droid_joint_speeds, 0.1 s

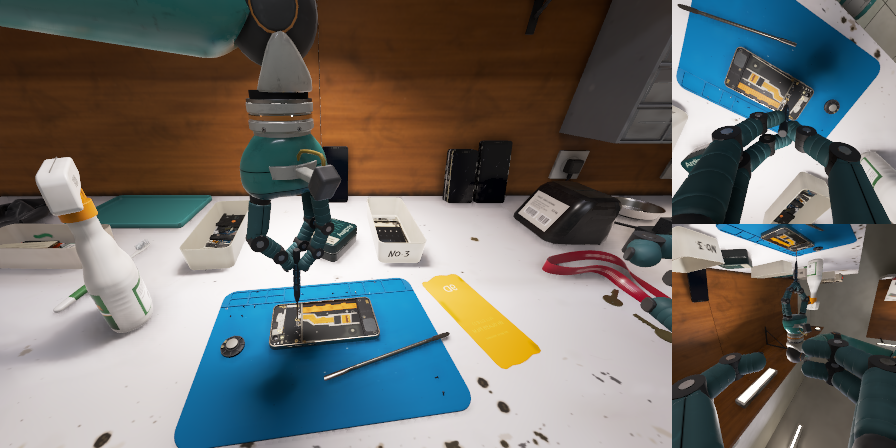R joints -15 49 3 120 -40 44 -5, 338 -223 932, 50 87 0, -87 50 -1, 33, tips 0 -26 130, 12 25 131, -12 24 131. L joints 88 39 -77 96 -98 83 -162, 451 48 864, 0 0 -100, -54 84 0, 0, tips 0 9 145, 12 -7 147, -12 2 144. Torso joints 470. Base. Head -1 29. Camera 199 -1 1047, 88 -1 -48, -1 -100 0

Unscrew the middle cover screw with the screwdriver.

[0.00, 0.00, 0.00, 0.00, 0.00, 0.00, 0.00, 0.73, 0.000, 0.000, 0.000, 0.000, 0.000, 0.000, 0.000, 0.000, 0.000, 0.00, 0.00, 0.00, 0.00, 0.00, 0.00, 0.00, 1.00, 0.000, 0.000, 0.000, 0.000, 0.000, 0.000, 0.000, 0.000, 0.000, 0.000, 0.000, 0.000, 0.00, 0.00, 0.00]
